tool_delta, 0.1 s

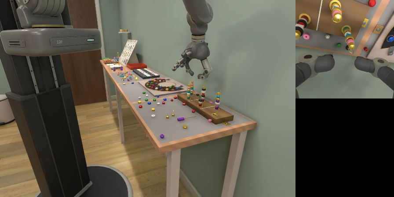R 235 209 825, 8 97 23, -58 -14 80, 29, tips 0 -27 158, 30 125 157, 0 25 160, -30 125 157. Base. Camera 1138, -1 36 93, 100 3 0

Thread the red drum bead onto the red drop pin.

R469541533494497489501t500500500i500500500m500500500r500500500 B500500500
